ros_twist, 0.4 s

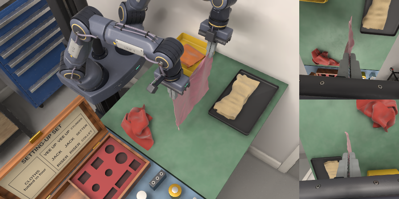R 555 -125 302, 0 5 -100, -100 -1 0, 2. L 557 111 301, 0 -26 -97, 100 0 0, 2. Camera 889 -548 1091, -41 38 -83, 78 62 -10

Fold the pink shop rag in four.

right_twist: {linear: {x: 0.001, y: 0.000, z: 0.000}, angular: {x: 0.00, y: 0.00, z: -0.02}}
right_gripper: {position: 0.000}
left_twist: {linear: {x: -0.001, y: -0.003, z: -0.002}, angular: {x: 0.00, y: 0.00, z: 0.00}}
left_gripper: {position: 0.000}
